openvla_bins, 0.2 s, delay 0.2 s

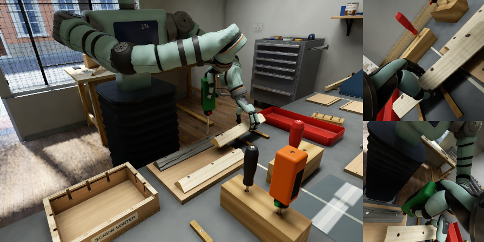R 95 -92 726, -4 91 42, -14 -42 90, 36, tips 21 16 104, 17 64 105, 3 65 105. L 246 21 817, 5 90 43, -59 -32 74, 42, tips 13 -11 105, 17 -66 105, 4 -66 105. Base. Camera 1251, -5 -90 -43

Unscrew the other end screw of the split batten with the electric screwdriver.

118 128 120 130 150 138 67 128 128 128 128 128 128 128 128 128 128 128 128 128 128 128 86 128 128 128 128 128 128 128 128 128 128 128 128
